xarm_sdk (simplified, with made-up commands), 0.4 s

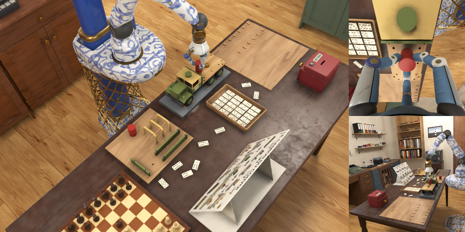R 390 160 157, 0 -1 -100, -85 52 0, 30, tips 0 -22 146, 20 12 146, -21 12 146. Base. Camera 1156 -804 1398, -42 42 -80, 76 65 -6
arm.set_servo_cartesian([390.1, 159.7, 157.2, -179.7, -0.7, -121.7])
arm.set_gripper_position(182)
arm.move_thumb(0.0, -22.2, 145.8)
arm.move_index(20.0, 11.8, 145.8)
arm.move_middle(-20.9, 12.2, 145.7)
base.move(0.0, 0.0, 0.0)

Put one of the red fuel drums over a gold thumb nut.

arm.set_servo_cartesian([390.4, 159.6, 153.5, -179.9, -0.1, -121.6])
arm.set_gripper_position(94)
arm.move_thumb(0.0, -11.0, 141.1)
arm.move_index(5.3, 2.8, 138.9)
arm.move_middle(-6.7, 2.5, 138.7)
